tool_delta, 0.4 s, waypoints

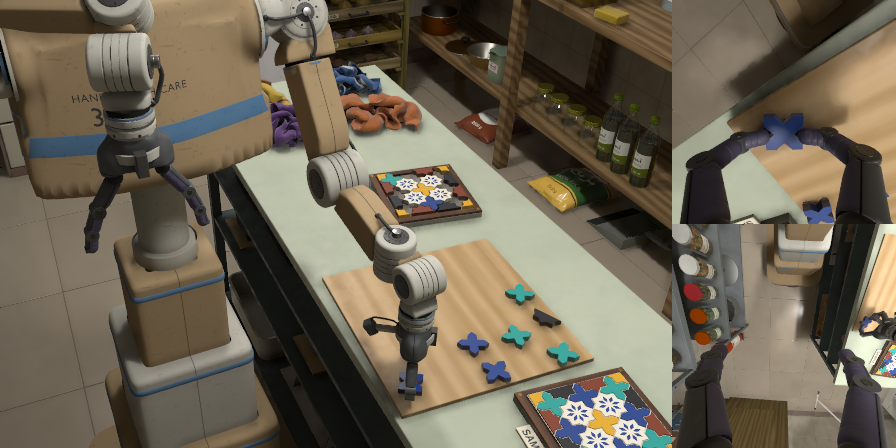R -247 604 843, 0 100 0, 91 0 41, 126, tips 0 -74 146, 0 74 147. L 131 1026 966, 0 100 0, 14 0 99, 29, tips 0 23 130, 0 -23 131. Base. Camera 1843, 0 58 82, 100 0 0

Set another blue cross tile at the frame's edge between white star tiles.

R500500500 L500500498500500500483t500499500i500506499 B500500500
